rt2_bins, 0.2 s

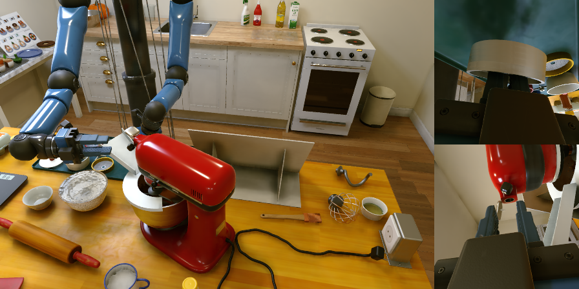R 710 -203 314, 28 96 -2, -1 -1 -100, 29. L 452 -85 87, -33 -27 -90, 34 -93 16, 13. Base. Camera 1471 -150 837, -75 29 -60, 35 94 1

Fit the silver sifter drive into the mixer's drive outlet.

0 128 128 128 128 128 128 177 140 130 137 144 99 73 255 128 128 128
